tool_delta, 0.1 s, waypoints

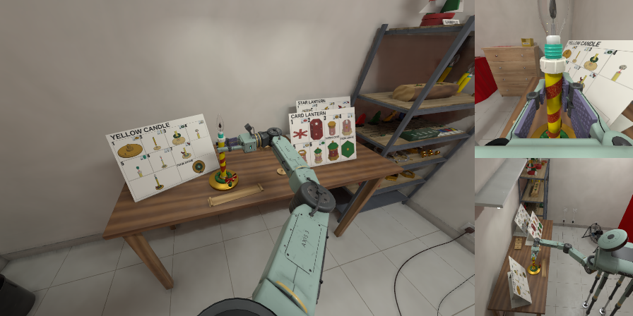R -71 367 580, -97 7 -24, -24 1 97, 25. Base. Camera 1344, 0 59 81, 100 0 0

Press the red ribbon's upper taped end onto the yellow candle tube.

R500500500499500499515 B500500500
